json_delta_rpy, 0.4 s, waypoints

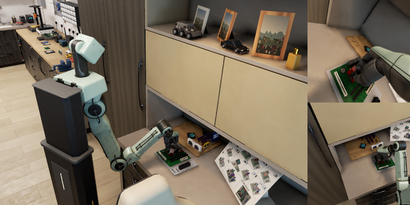R 489 -222 88, 0 0 -100, 100 7 0, 7, tips 16 37 149, 24 72 150, 8 54 84, -13 51 75. Base. Camera -702 -895 1148, 73 49 -47, 56 -83 1

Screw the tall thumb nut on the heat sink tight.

{"arm": {"position": {"x": -0.6, "y": 0.5, "z": 0.8}, "rotation": {"roll": 0.0, "pitch": 0.1, "yaw": 0.0}, "grip": 0.12, "thumb": {"thumb_x": 2.6, "thumb_y": -4.9, "thumb_z": -0.1}, "index": {"index_x": -2.3, "index_y": 5.9, "index_z": -0.1}, "middle": {"middle_x": 0.0, "middle_y": 0.0, "middle_z": -0.7}, "ring": {"ring_x": 0.0, "ring_y": 0.0, "ring_z": 0.1}}}
